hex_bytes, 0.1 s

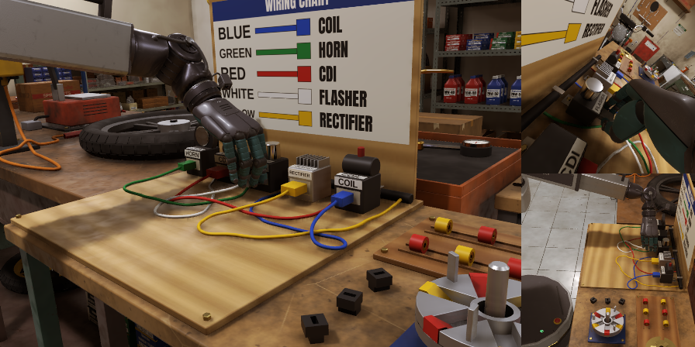R -29 205 757, 11 99 2, 72 -7 -69, 16, tips 13 39 119, 21 73 124, 4 67 123, -13 59 120, -28 59 108. Camera 237, -1 26 97, 100 5 0

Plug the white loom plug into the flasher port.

7FF803800800800801F308007F481180582E7FE800800800800800800800800800
